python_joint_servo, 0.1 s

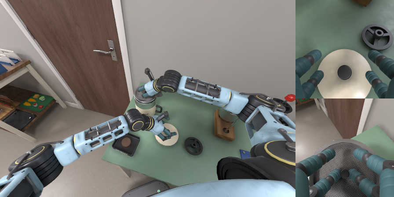R joints 47 54 -56 116 44 -59 124, 558 -155 184, 64 29 -72, 41 -91 0, 26, tips 18 -21 131, 19 21 131, -19 13 132, -19 -12 131. L joints 52 8 -84 91 65 -45 72, 351 -213 91, -4 -73 -69, -100 6 0, 68, tips 19 42 131, 19 -42 131, -19 -42 131, -19 42 131. Torso joints 719. Base. Head -19 49. Camera 127 -27 636, 62 -21 -76, -32 -95 0
right.servo_j([0.819, 0.945, -0.985, 2.025, 0.768, -1.024, 2.166])
right.gripper.move(0.026)
right.move_thumb(0.018, -0.021, 0.131)
right.move_index(0.019, 0.021, 0.131)
right.move_middle(-0.019, 0.013, 0.132)
right.move_ring(-0.019, -0.012, 0.131)
left.servo_j([0.907, 0.135, -1.474, 1.582, 1.135, -0.779, 1.262])
left.gripper.move(0.068)
left.move_thumb(0.019, 0.042, 0.131)
left.move_index(0.019, -0.042, 0.131)
left.move_middle(-0.019, -0.042, 0.131)
left.move_ring(-0.019, 0.042, 0.131)
torso.move(0.719)
base.move(0.000, 0.000, 0.000)
head.move(-0.330, 0.859)

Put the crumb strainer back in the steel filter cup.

right.servo_j([0.795, 0.937, -0.995, 2.007, 0.739, -0.997, 2.167])
right.move_thumb(0.018, -0.021, 0.132)
right.move_index(0.019, 0.021, 0.132)
right.move_middle(-0.019, 0.000, 0.127)
right.move_ring(-0.019, 0.000, 0.127)
left.servo_j([0.907, 0.134, -1.474, 1.580, 1.136, -0.779, 1.261])
left.gripper.move(0.069)
left.move_index(0.019, -0.043, 0.131)
left.move_middle(-0.019, -0.043, 0.131)
left.move_ring(-0.019, 0.043, 0.131)
